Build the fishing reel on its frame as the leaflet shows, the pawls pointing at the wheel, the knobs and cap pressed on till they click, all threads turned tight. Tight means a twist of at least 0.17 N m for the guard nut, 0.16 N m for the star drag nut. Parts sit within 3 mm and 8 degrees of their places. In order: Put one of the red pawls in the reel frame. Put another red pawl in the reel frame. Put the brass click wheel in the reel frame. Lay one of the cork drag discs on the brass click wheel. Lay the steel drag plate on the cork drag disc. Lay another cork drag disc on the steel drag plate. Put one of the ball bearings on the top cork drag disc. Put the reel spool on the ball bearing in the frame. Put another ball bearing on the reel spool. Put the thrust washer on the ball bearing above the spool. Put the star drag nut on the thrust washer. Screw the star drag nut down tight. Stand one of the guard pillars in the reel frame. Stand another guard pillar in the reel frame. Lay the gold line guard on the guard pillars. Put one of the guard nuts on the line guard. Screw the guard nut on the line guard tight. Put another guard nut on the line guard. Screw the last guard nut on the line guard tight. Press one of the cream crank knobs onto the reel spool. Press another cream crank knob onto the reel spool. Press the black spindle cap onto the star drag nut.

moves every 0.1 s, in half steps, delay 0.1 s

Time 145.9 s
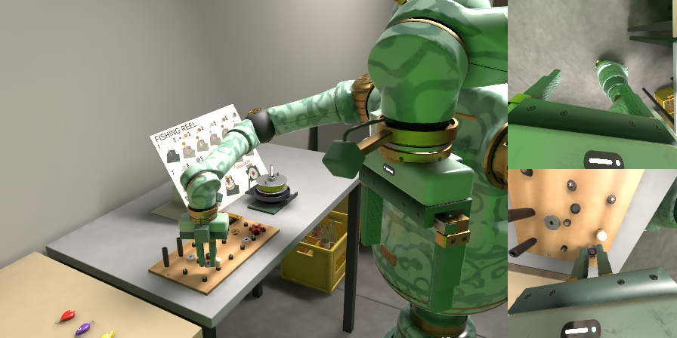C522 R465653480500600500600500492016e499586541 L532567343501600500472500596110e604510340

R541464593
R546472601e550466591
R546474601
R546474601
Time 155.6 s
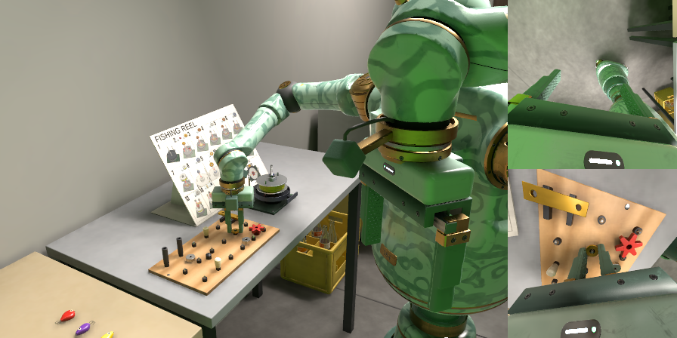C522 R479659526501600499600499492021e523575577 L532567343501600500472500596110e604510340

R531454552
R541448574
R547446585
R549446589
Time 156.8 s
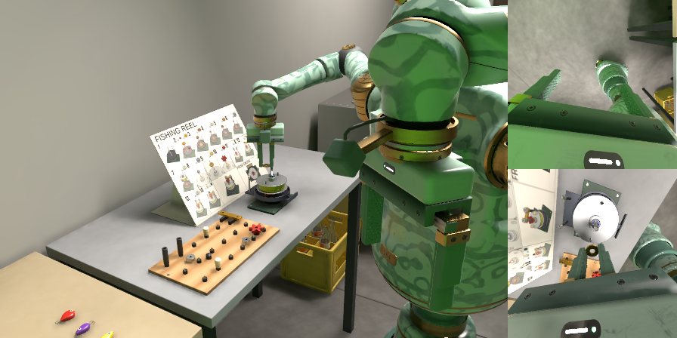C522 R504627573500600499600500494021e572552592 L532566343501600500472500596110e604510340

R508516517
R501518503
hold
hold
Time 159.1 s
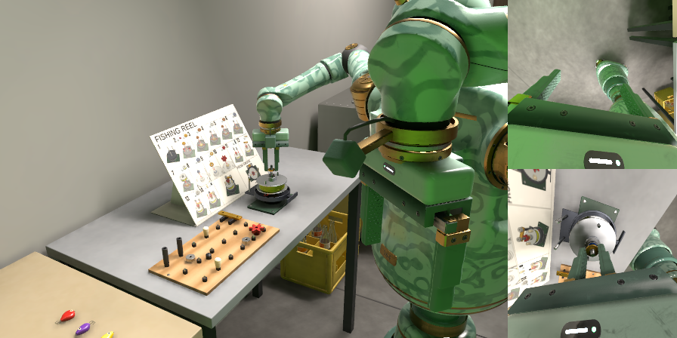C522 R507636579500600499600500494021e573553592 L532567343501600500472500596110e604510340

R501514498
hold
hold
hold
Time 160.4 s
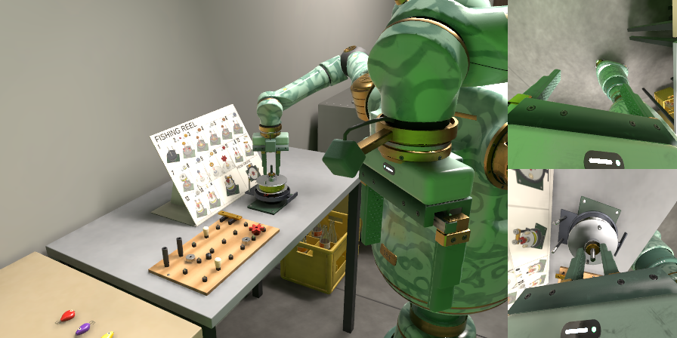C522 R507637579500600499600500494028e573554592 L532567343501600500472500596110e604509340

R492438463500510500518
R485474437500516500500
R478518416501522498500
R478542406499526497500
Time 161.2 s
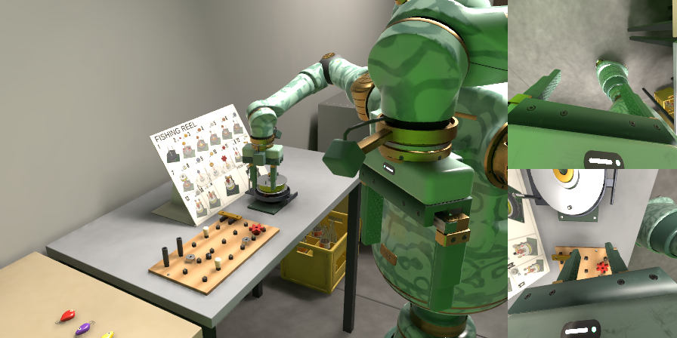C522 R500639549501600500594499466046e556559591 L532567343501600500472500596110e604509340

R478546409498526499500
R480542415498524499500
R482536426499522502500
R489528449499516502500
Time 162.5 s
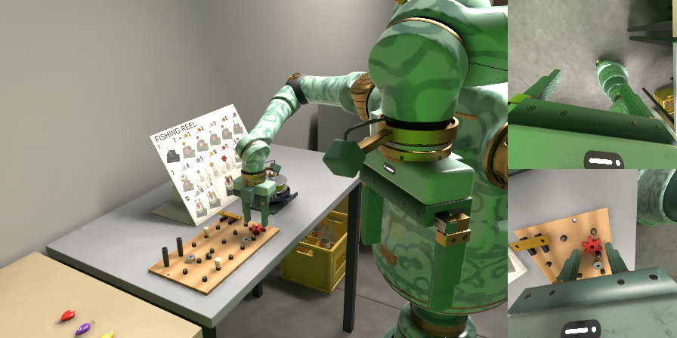C522 R494653525501600500584499445046e530571582 L532567343501600500472500596110e604509340

R500524500
R500520500
R500514500
hold
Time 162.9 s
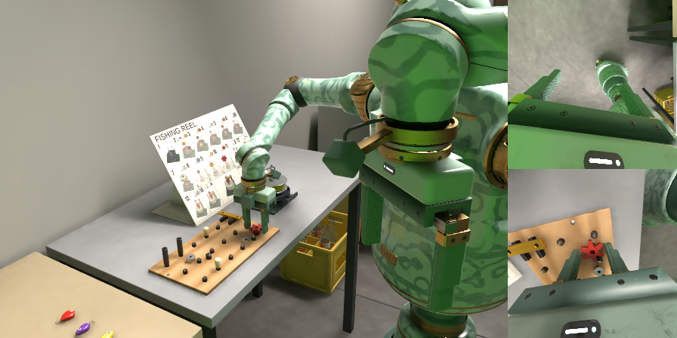C522 R494658525501600500584499445046e529573581 L532567343501600500472500596110e604509340

hold
R502498501502500501478
hold
R500500500500500500500
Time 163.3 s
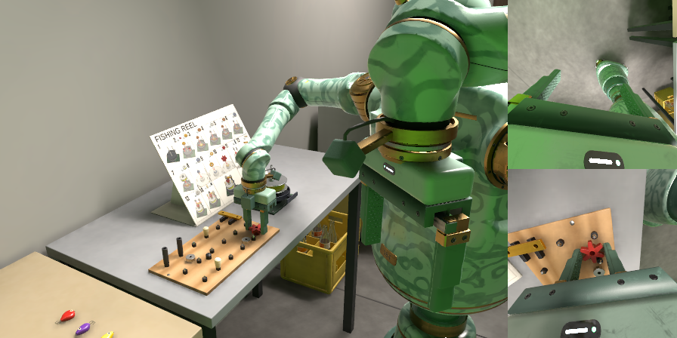C522 R494659525501600500584499445037e529573581 L532567343501600500472500596110e604509340

hold
hold
hold
R500484500
R501468503
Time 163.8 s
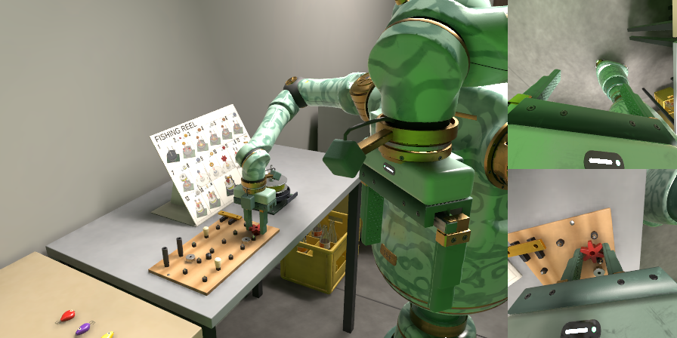C522 R494659525501600500584499445037e529573581 L532567343501600500472500596110e604509340

R505446519500490500500
R512434538500480500500
R517440553500470500500
R518456563500466500500
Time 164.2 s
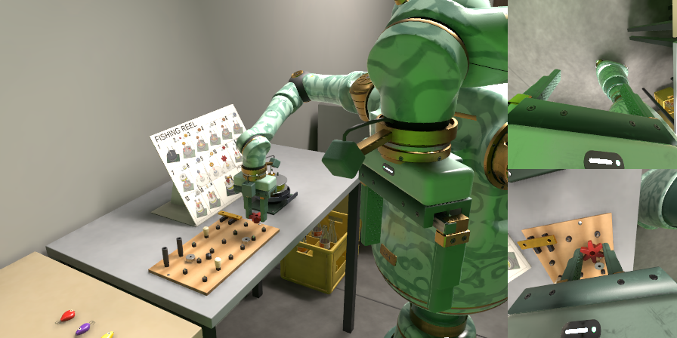C522 R495649529501600500587499451037e535568584 L532567343501600500472500596110e604509340

R516464566500464500500
R516464566500464500500e566476522
R519464565500462500500e567480517
R519466565500462500500e564482514
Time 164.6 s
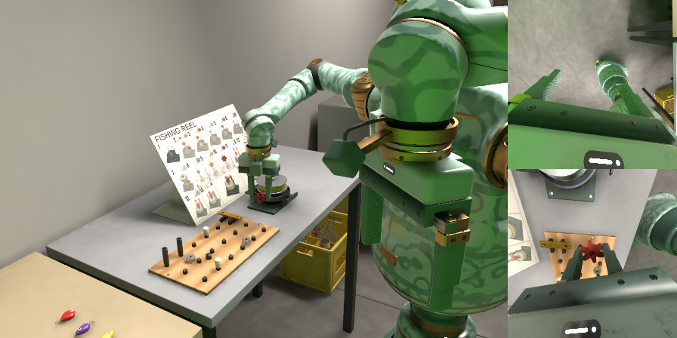C522 R498640542500600500597500475037e548562590 L532567343501600500472500596110e604510340

R518464567500462500500e560478509
R518466567500464500500e560480506
R518466567501464498500e556482504
R516464566500462500500
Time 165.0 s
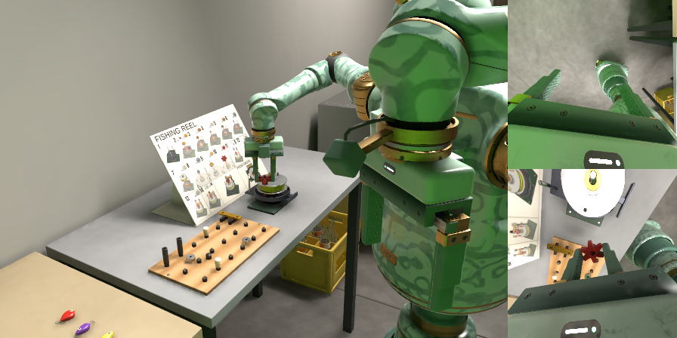C522 R502633556500600499600500503037e562557592 L532567343501600500472500596110e604510340

R516464566502462501500
R518466567502462501500
R519470565500464500500
R516480559500466500500
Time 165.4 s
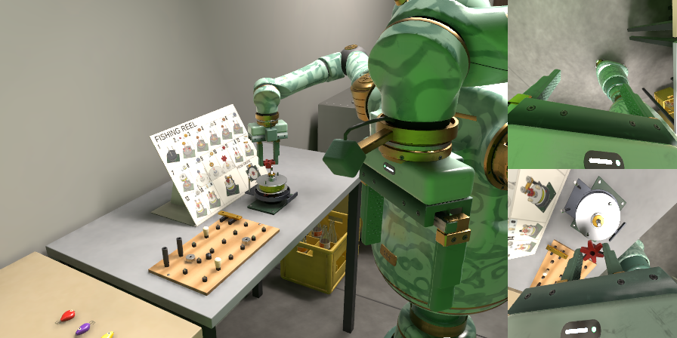C522 R505625570500600499596500530037e573553592 L532566343501600500472500596110e604510340

R509500539500478500500
R502518515
R501516503
hold
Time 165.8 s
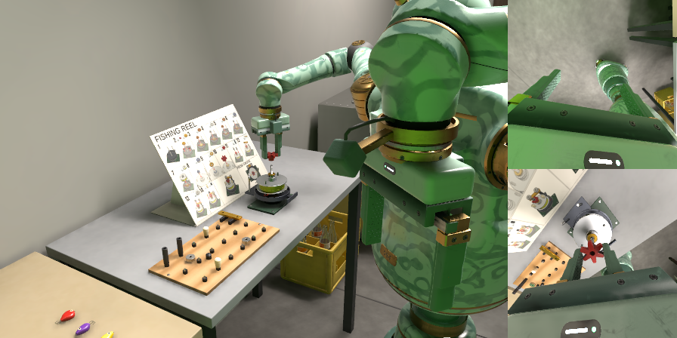C522 R508625579500600499590500545037e577550591 L532567343501600500472500596110e604510340

R501500498
hold
hold
hold
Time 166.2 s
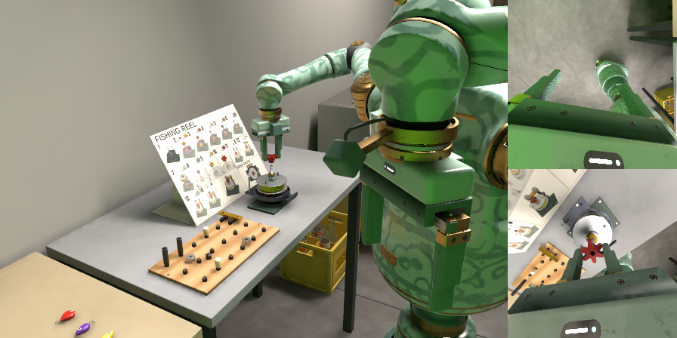C522 R508625579500600499590500544037e576551591 L532567343501600500472500596110e604510340

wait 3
R501506498
R501512498
R501514498e494510501
R500512500e494512501
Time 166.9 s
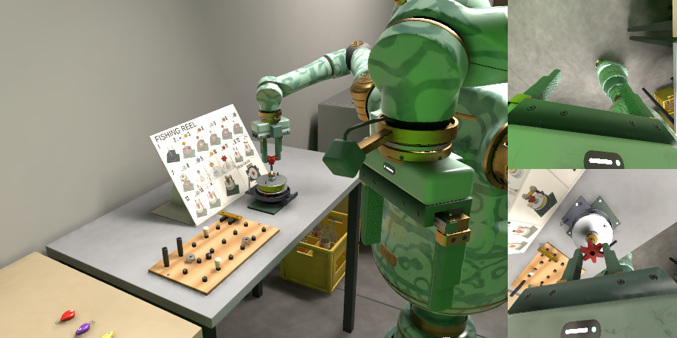C522 R508627578500600499590500544037e576551591 L532567343501600500472500596110e604510340

R502508501
R502506501
R500504500
R500502500501500498500
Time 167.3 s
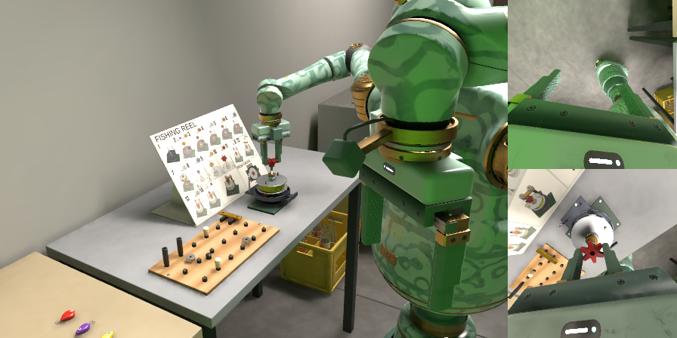C522 R508629579500600499590500545037e576552592 L532567343501600500472500596110e604510340

hold
hold
R501508498
R501518498
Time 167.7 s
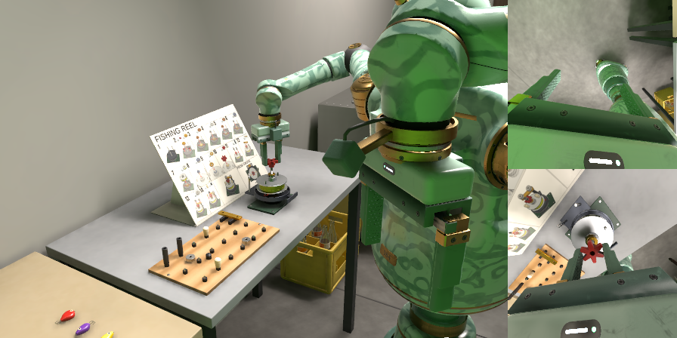C522 R508629579501600499590499544037e575552592 L532567343501600500472500596110e604510340

R500524500
R500522500
R501518498
R501510498499506502500
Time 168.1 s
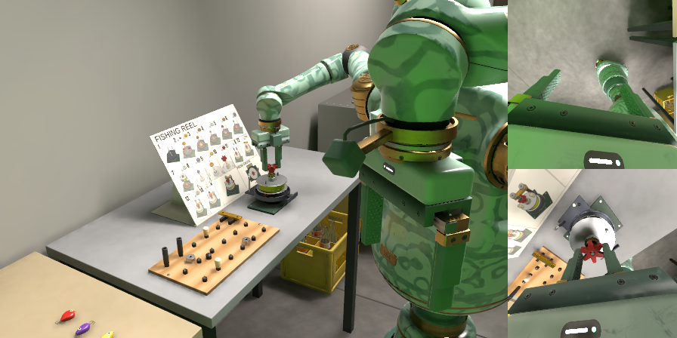C522 R508634579501600500590499544037e574553592 L532567343501600500472500596110e604510340

R501506498499544502500
R501506498499584502500
R501506498497596501500e509516501
R501504498497590501500
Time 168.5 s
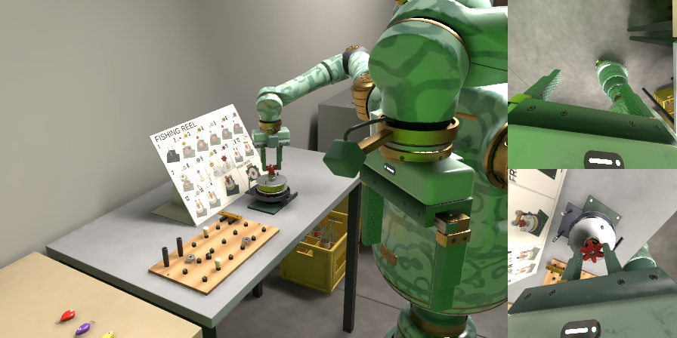C522 R508635579501600500600499507037e574554592 L532567343501600500472500596110e604510340

R501502498499586502500
R501500498499586502500e509516501
R501498498499586502500
R501498498499584502500
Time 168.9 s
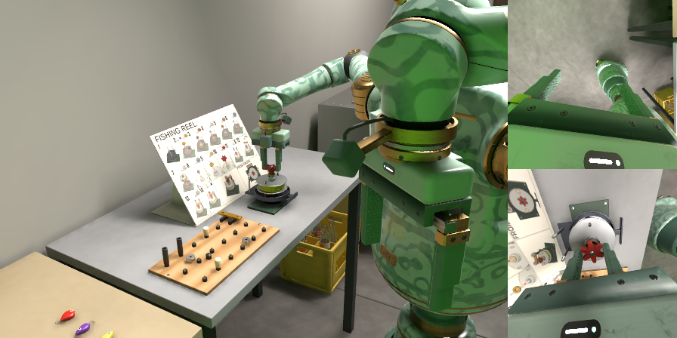C522 R507634579500600499585499447037e575557592 L532566343501600500472500596110e604510340

R501496498499584502500
R501494498499580502500e512512500
R501494498499552502500
hold
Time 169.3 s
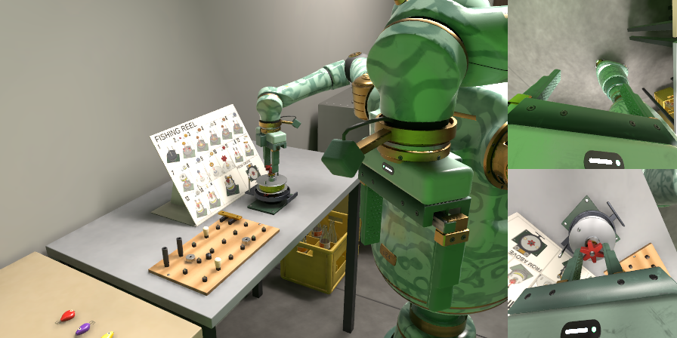C522 R507634579500600499543499410037e576559592 L532567343501600500472500596110e604509340

hold
hold
R501494498499512502500
R501496498499522502500
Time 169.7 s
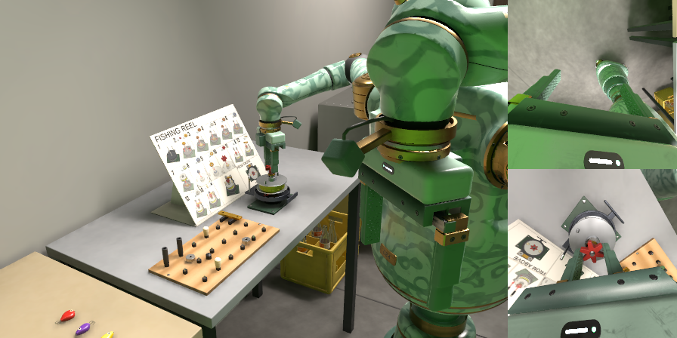C522 R507634579500600499539499408037e576560592 L532566343501600500472500596110e604509340

R501498498501528503500
R501498498501526503500
R501498498499516502500
hold
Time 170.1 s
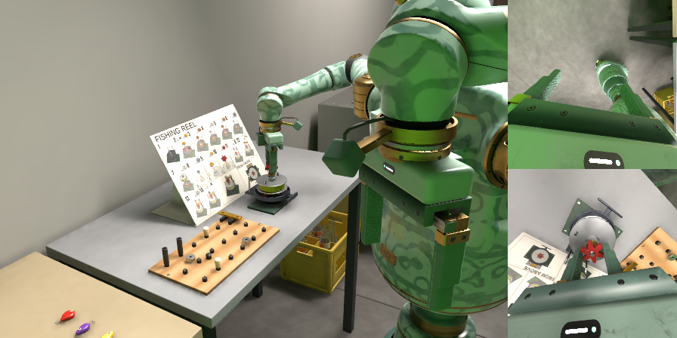C522 R507634579500600500521500402037e577560592 L532566343501600500472500596110e604509340

hold
R501498498501456503510e503498499
R501498498502410501500
R502498501502390501500
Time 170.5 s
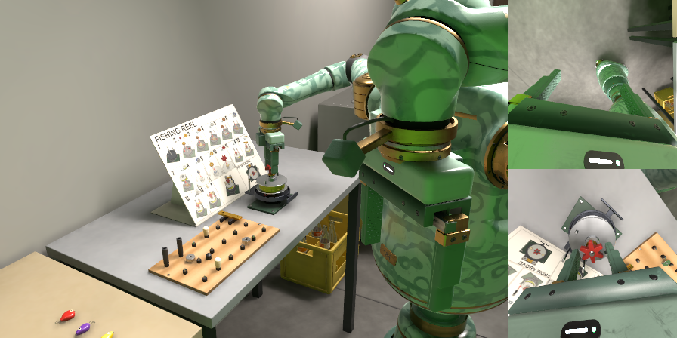C522 R507634579499600500540500408047e577560592 L532567343501600500472500596110e604509340

R502500501500390500500e494486499
R500498500500390500500
R500498500502390501500e494488499
R500498500503390499500
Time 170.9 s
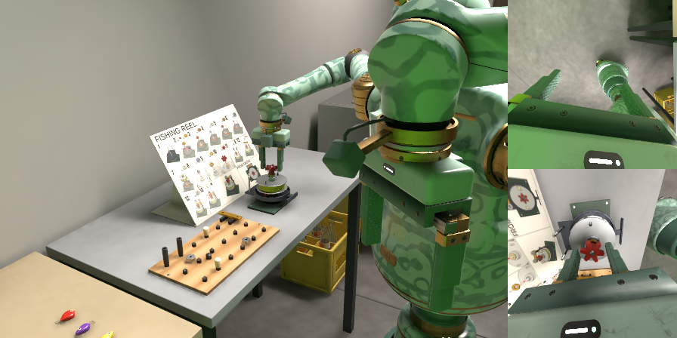C522 R507634579499600499594500466047e576556592 L532567343501600500472500596110e604510340

R500498500502390501500e496488500
R500500500502390501500
R502500501502390501500
R502498501503390499500e498488499
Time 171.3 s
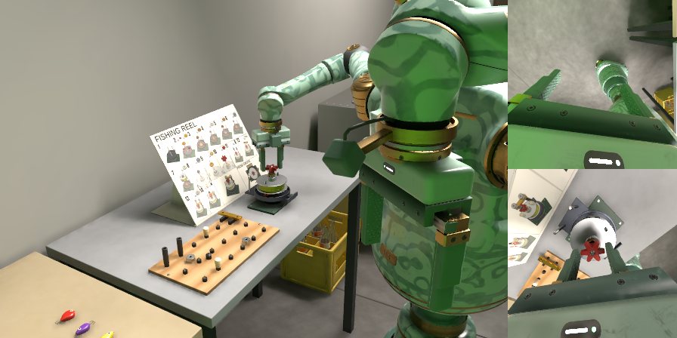C522 R507634579499600500590501544047e575553592 L532567343501600500472500596110e604509340

R500498500503390499500
R500498500500390500500
R500500500500390500500e498488499
R500498500500390500500
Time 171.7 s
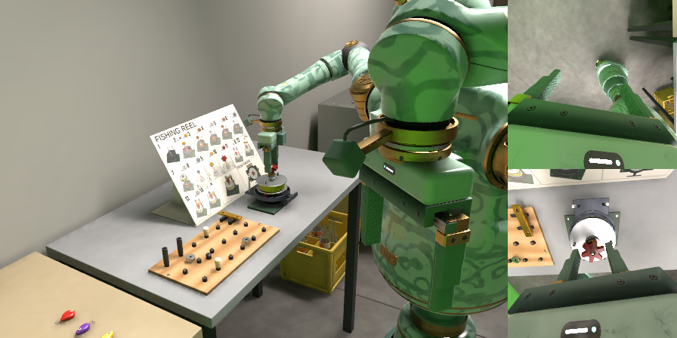C522 R508634579499600500531501595047e573550592 L532567343501600500472500596110e604510340

R501498498503390499500
R500498500503390499500e494490499
R500500500500390500500
R502500501500390500500
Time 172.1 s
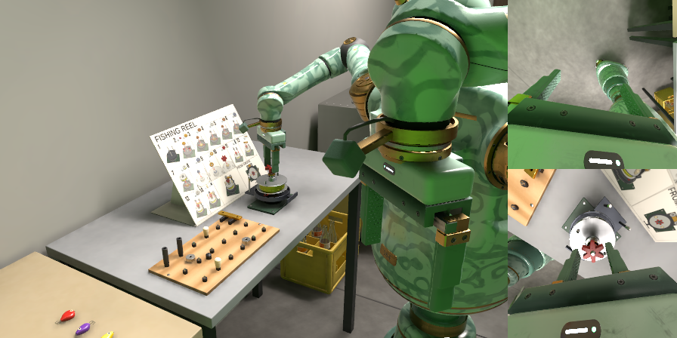C522 R507634578500600500453500588047e572548591 L532567343501600500472500596110e604510340

R502498501500390500500e497490498
R500498500501390498500
R500498500501390498500
R500500500500390500500e497492498
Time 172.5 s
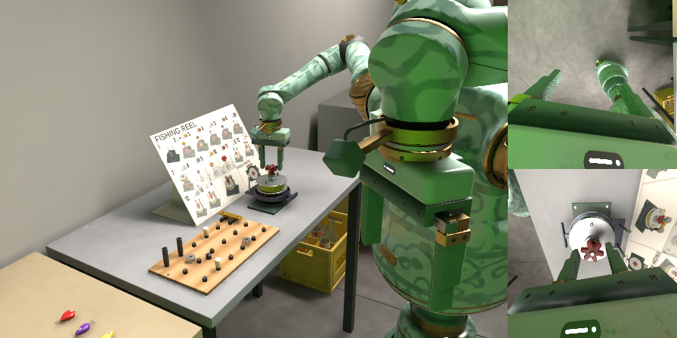C522 R508634579500600500404500527047e571546591 L532567343501600500472500596110e604510340

R500498500500390500500
R502498501502388501500
R502498501500396500500e497492498
R500500500500434500500
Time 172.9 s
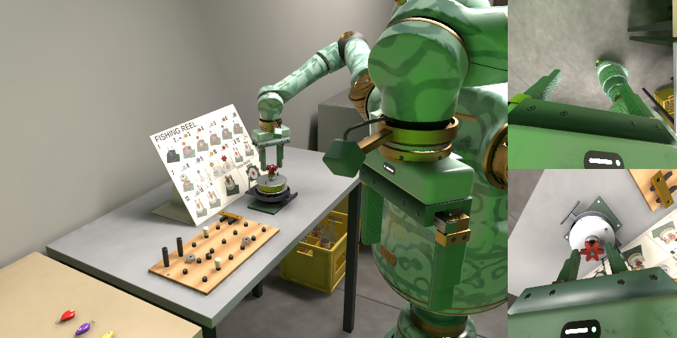C522 R508634579500600500414500449047e570543590 L532567343501600500472500596110e604510340

R500500500500484500478
R500500500500542500500
R500498500500586500500
R500498500500606500500e505512503
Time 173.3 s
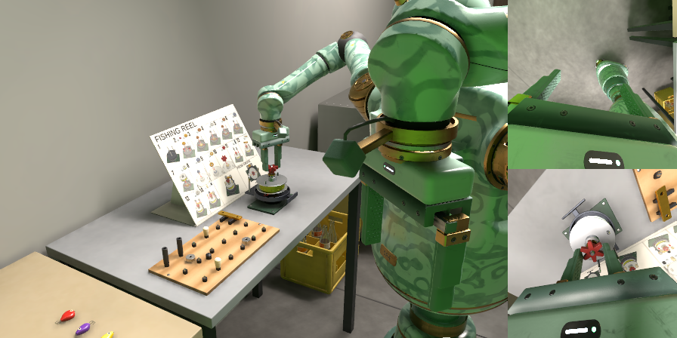C522 R508634579500600500413500451037e570543590 L532567343501600500472500596110e604510340

R500498500500610500500
R500500500500610500500
R500500500499610502500e508512502
R500500500499610502500
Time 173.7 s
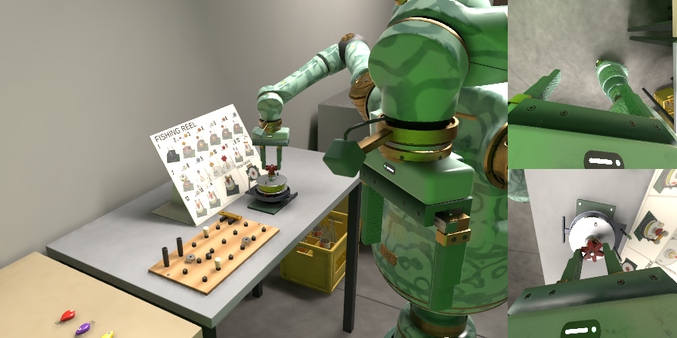C522 R508634579500600500404500528037e571545591 L532567343501600500472500596110e604510340

R500500500499610502500
R500500500499610502500e508512502
R500500500499610502500
R500500500499610502500
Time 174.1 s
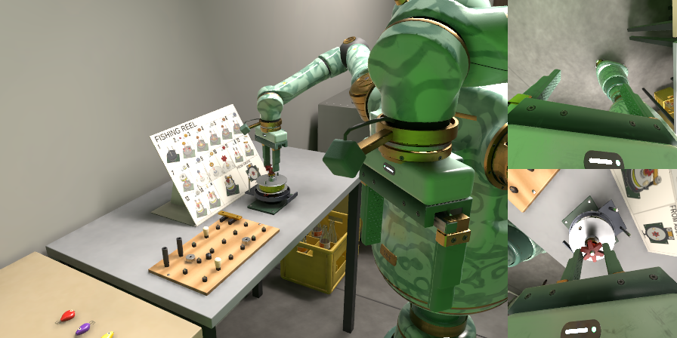C522 R508634579500600500454500589037e572547591 L532567343501600500472500596110e604510340

R500500500499610502500e506512501
R501500498499610502500
R501500498497610501500
R501500498497612501500e508516502
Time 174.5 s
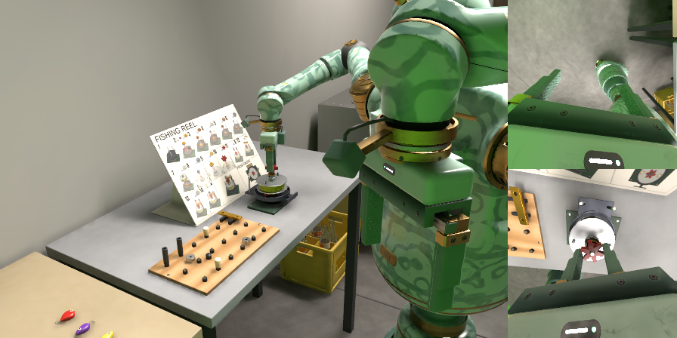C522 R508634579500600501532499595037e573550591 L532567343501600500472500596110e604510340

R501500498499610502500
R501500498499610502500
R501500498499610502500e511516502
R501500498499610502500
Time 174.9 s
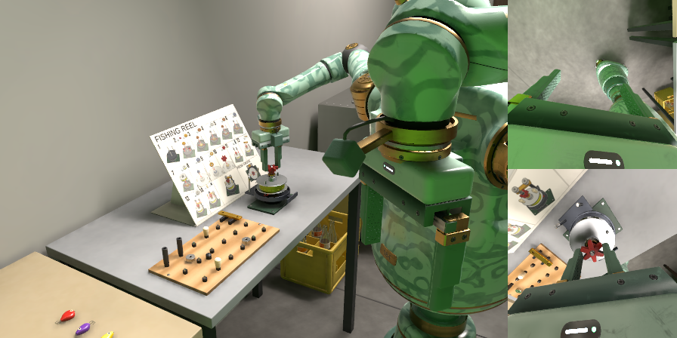C522 R508634579501600501591499542037e574552592 L532567343501600500472500596110e604509340

R501500498498610503500
R501500498498610503500
R501500498499610502500e509518501
R501500498499610502500
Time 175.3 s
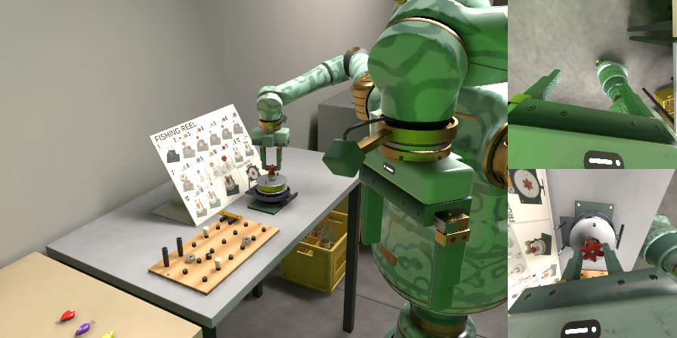C522 R508634579501600500593499464037e575555592 L532567343501600500472500596110e604510340

R501500498499610502500
R501500498500610500500e504520500
R501500498500604500500
R501500498500566500500
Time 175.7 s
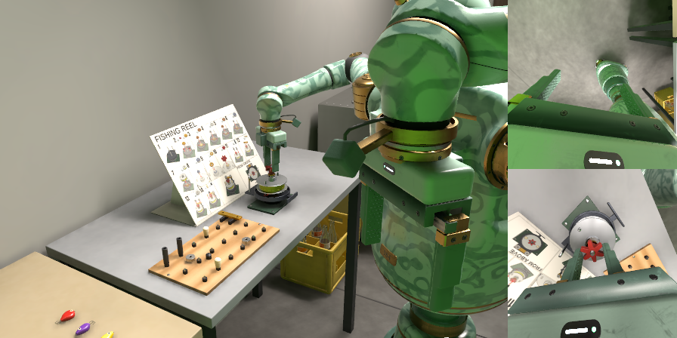C522 R508634579500600500539500408037e576559592 L532567343501600500472500596110e604510340

R501500498500526500500
hold
hold
R501500498500454500510
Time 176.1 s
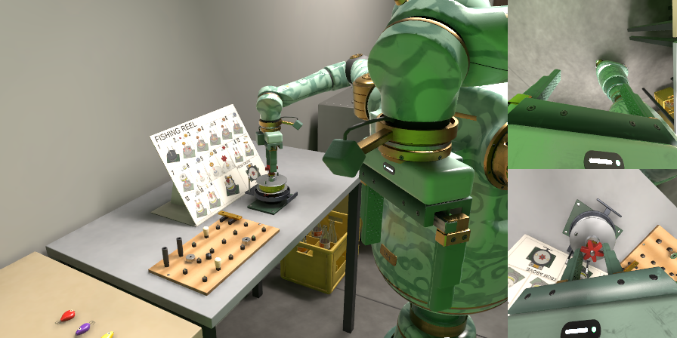C522 R508634579500600500519500402037e577560592 L532567343501600500472500596110e604510340

R501500498500408500500
R500500500502390501500e496486500
R500500500502390501500
R500500500500390500500
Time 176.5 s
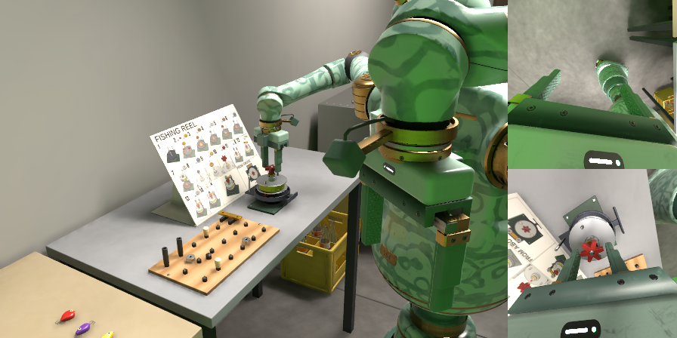C522 R508634579500600500573500431047e576558592 L532567343501600500472500596110e604510340

R500500500500390500500e494486499
R499498502500390500500
R502498501500390500500
R502500501502390501500e494488499
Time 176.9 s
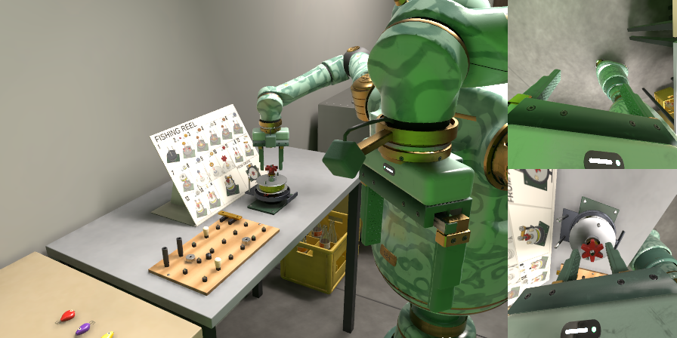C522 R507634579500600500600500505047e575555592 L532567343501600500472500596110e604510340

R500500500502390501500
R500498500500390500500e496492500
R500500500501390498500
R500500500500390500500
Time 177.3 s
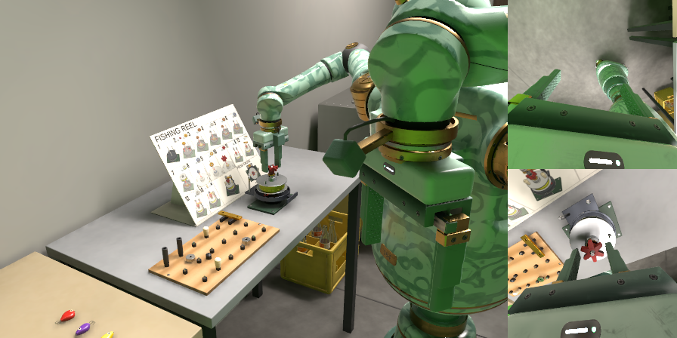C522 R508634579500600500565500576047e574552592 L532567343501600500472500596110e604509340

R500500500500390500500e497488498
R502498501502390501500
R502500501502390501500
R500498500500390500500e494490499
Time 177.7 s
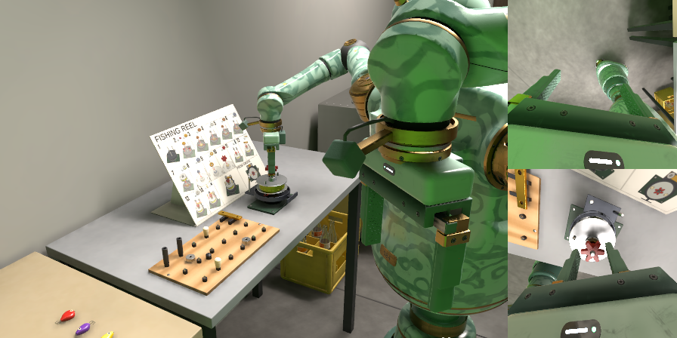C522 R508634579500600500491500600047e573549591 L532567343501600500472500596110e604510340

R500500500500390500500
R500500500500390500500
R500500500501390498500e496492500
R500498500501390498500
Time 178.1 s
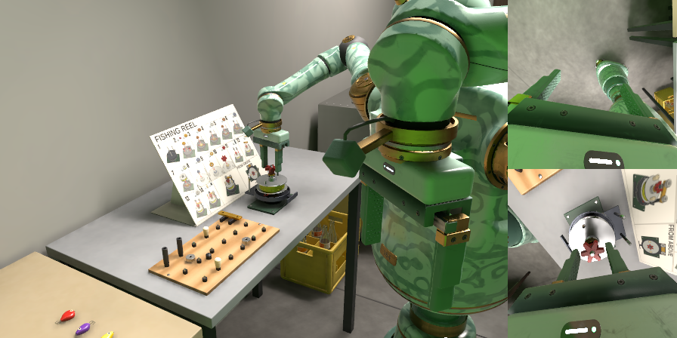C522 R508634579500600500422500562047e571546591 L532567343501600500472500596110e604510340

R500498500500390500500
R502500501500390500500e497492498
R500500500500390500500
R500500500500390500500
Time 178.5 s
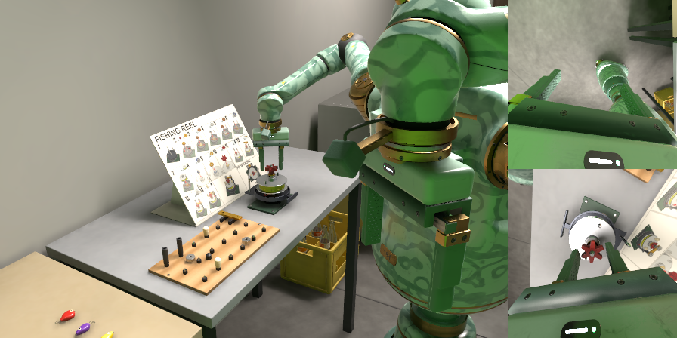C522 R508634579500600500401500487047e570545591 L532567343501600500472500596110e604509340

R500500500500396500500e497492498
R500500500500434500500
R500498500500482500478
R502498501500540500500
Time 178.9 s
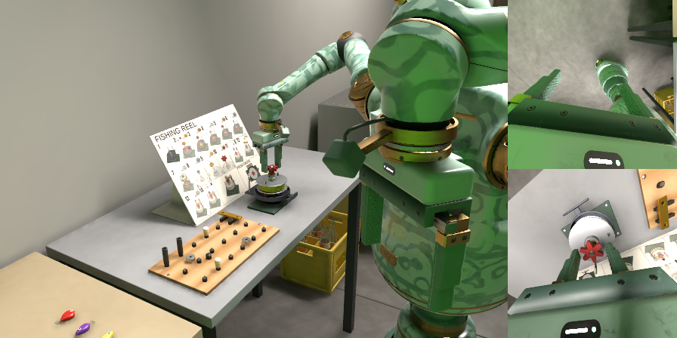C522 R507634579500600499425500434047e570543590 L532567343501600500472500596110e604510340

R500500500500586500500
R501500498500606500500e505512503
R501500498500610500500
R501500498500612500500
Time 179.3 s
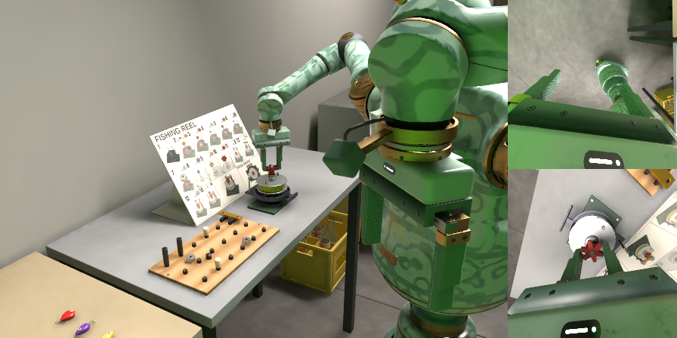C522 R508634579500600500401500488037e570544590 L532566343501600500472500596110e604510340

R501500498499610502500e508512502
R500500500499610502500
R500500500499610502500
R500500500499612502500e506512501
